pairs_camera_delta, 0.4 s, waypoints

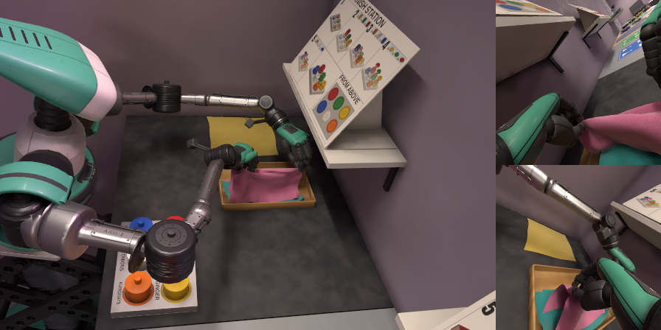R -27 10 1257, 5 58 81, 48 -73 49, 0, tips 18 47 121, 22 59 126, 4 56 125, -13 54 123, -28 54 110. L 160 3 1290, 23 91 33, -63 -12 77, 0, tips 16 -45 122, 21 -58 126, 3 -57 125, -13 -51 122, -28 -53 109. Base. Camera 1694, 10 -77 -64

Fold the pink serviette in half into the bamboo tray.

R: position x=+5 y=-1 z=-34 rotation rx=+2.2 ry=+0.8 rz=-0.5 thumb thumb_x=+0 thumb_y=+10 thumb_z=-4 index index_x=-1 index_y=-13 index_z=-5 middle middle_x=+0 middle_y=-4 middle_z=-2 ring ring_x=+0 ring_y=-2 ring_z=-1 little little_x=+0 little_y=+0 little_z=+0 | L: position x=+5 y=-1 z=-33 rotation rx=-3.5 ry=+1.7 rz=-2.7 thumb thumb_x=+1 thumb_y=-13 thumb_z=-6 index index_x=-1 index_y=+14 index_z=-5 middle middle_x=+1 middle_y=+6 middle_z=-3 ring ring_x=+0 ring_y=+0 ring_z=+0 little little_x=+0 little_y=+0 little_z=+0 | base forward=+0 left=+0 turn_left=+0.0
